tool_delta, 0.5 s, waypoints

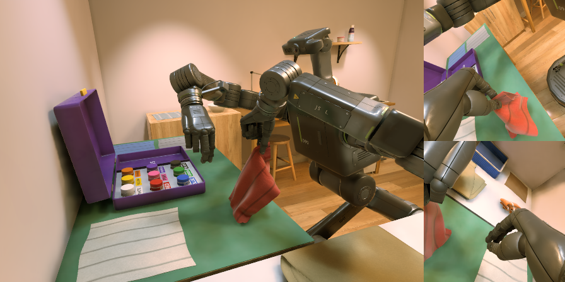R -26 243 611, 0 100 -1, 30 -1 -95, 0, tips 15 41 124, 23 49 125, 6 50 125, -10 41 60, -21 40 55. L 128 242 662, 0 100 2, 31 2 -95, 0, tips 15 -42 126, 16 -55 127, 7 -45 62, -10 -43 56, -22 -42 51. Base. Camera 440, -1 31 95, 100 4 0

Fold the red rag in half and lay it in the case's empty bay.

R500499500500501499500t501504499i499498498m500498499r500500500l500500500 L475499501500500501501t502476490i505526488m500500501r500500500l501502501 B477501501
